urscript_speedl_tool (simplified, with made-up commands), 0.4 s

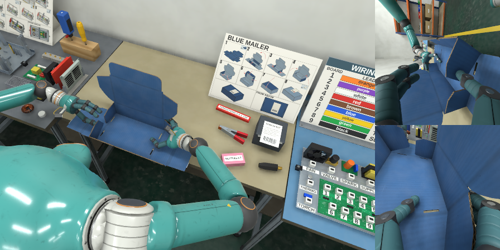R -73 903 632, -67 44 60, 50 -33 80, 74, tips 0 -45 146, 12 46 147, -12 47 147. L -320 833 633, 89 30 -35, -28 96 11, 72, tips 0 46 146, 12 -44 147, -12 -44 147. Base. Camera 1734, 4 80 59, 100 -5 0

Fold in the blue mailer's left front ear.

right: speedl(in_tool([0.000, 0.000, 0.000, 0.00, 0.00, 0.00]), a=5)
right: rq_move(98)
right: set_thumb([0.000, 0.000, 0.000])
right: set_index([0.000, 0.000, 0.000])
right: set_middle([0.000, 0.000, 0.000])
left: speedl(in_tool([0.048, -0.012, 0.118, 0.00, 0.00, 0.00]), a=5)
left: rq_move(110)
left: set_thumb([0.000, 0.001, -0.003])
left: set_index([0.000, 0.000, 0.000])
left: set_middle([0.000, 0.000, 0.000])
set_base([0.000, 0.000, 0.000])
